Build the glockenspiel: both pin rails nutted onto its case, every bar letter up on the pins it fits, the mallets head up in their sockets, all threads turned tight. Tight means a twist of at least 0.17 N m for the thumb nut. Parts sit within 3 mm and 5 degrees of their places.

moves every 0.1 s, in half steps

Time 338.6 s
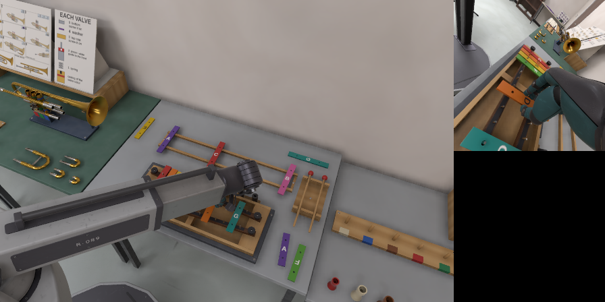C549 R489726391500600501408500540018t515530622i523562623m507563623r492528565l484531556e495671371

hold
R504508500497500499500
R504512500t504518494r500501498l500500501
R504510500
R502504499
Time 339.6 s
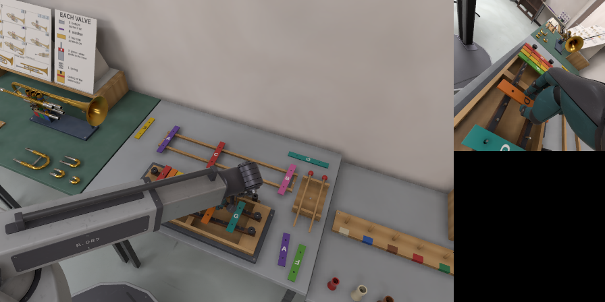C549 R490729390501600499408501540018t516530622i523562623m507562622r492529564l483531556e496673371

R502510499t501518494r500500498
hold
Rm499493498
R503508501
hold
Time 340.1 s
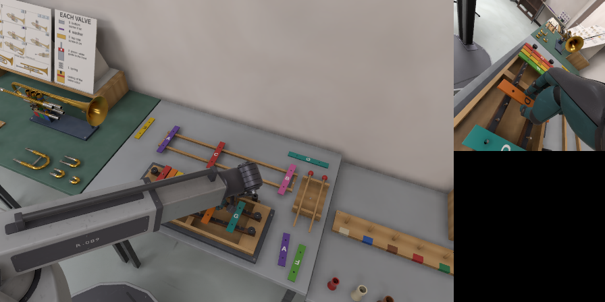C549 R490730390501600500408501540018t515530622i523562623m506563623r492529564l483531556e496674371

hold
R501500502502498499500
R499492503501498497500
R499492503
hold
hold
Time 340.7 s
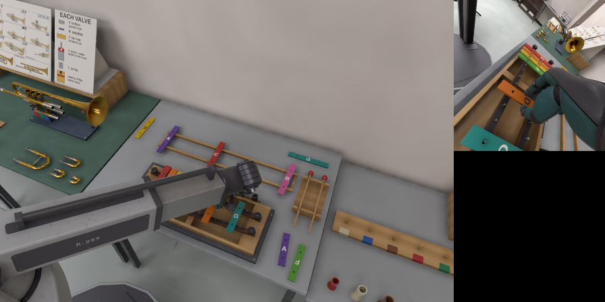C549 R490728391502600500408502539018t515530622i523562623m506563623r492529564l483531556e495672371

hold
hold
R500500500503500501500
R500500500504502503500
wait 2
R501502502
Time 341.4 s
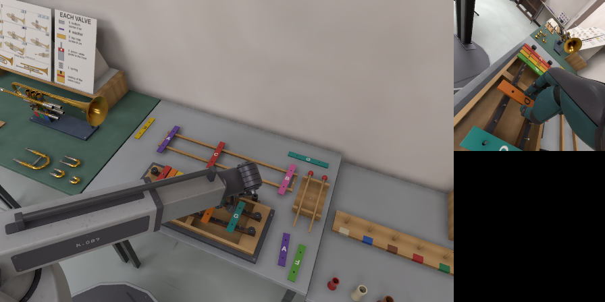C549 R490728391501600502408500540018t515530622i523562623m506563623r492529564l483531556e495673370

R501506502
R501508502
R502508499
R502508499
R502506499
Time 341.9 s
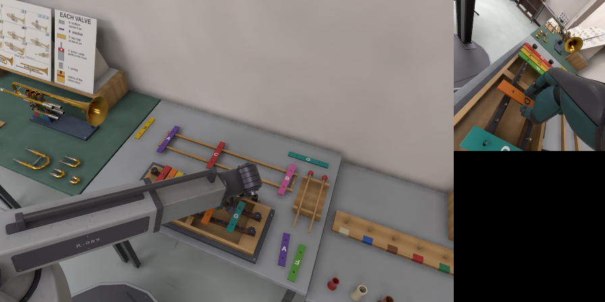C549 R490730391501600502408500540018t515530622i523562623m506563623r492529564l483531556e495674370

R501504502
hold
hold
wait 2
R500506500
R500512500
